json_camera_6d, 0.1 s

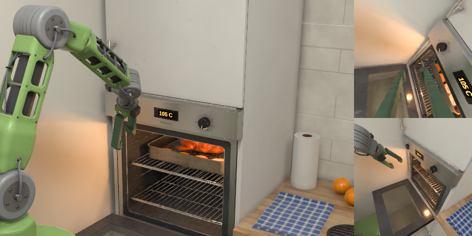R -195 69 1830, -14 55 83, 58 -63 51, 58. Camera 788, 0 -96 -29
{"arm": {"position": [-0.195, 0.069, 1.830], "rotation": [-0.801, -0.552, 0.230, 0.582, -0.630, 0.514], "gripper": 0.058}}

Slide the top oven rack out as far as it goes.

{"arm": {"position": [-0.182, 0.079, 1.850], "rotation": [-0.805, -0.481, 0.346, 0.592, -0.683, 0.428], "gripper": 0.046}}
